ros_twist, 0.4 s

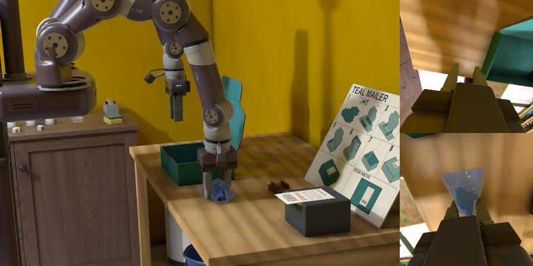R 429 -264 797, 0 17 -99, 100 2 0, 40. L 429 194 920, 0 1 -100, 1 -100 -1, 36. Base. Camera -13 -1885 1322, 24 95 -21, 97 -25 -4

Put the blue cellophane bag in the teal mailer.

right_twist: {linear: {x: 0.007, y: 0.071, z: 0.147}, angular: {x: 0.03, y: 0.11, z: -0.63}}
right_gripper: {position: 0.035}
left_twist: {linear: {x: -0.001, y: 0.000, z: 0.001}, angular: {x: 0.00, y: 0.00, z: 0.00}}
left_gripper: {position: 0.036}
cmd_vel: {linear: {x: 0.000, y: 0.000}, angular: {z: 0.000}}
